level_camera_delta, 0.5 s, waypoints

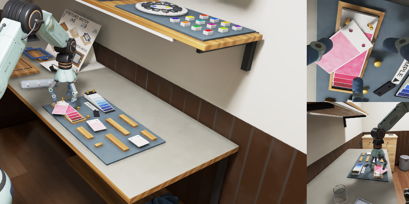R -329 766 1508, 0 100 0, 92 0 40, 77, tips 0 -47 146, 40 23 146, -40 23 147. Base. Camera 833, 5 44 90, 99 -10 0

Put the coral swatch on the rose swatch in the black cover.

R495500497499566500500t500501500i500500500m500500500 B500500500
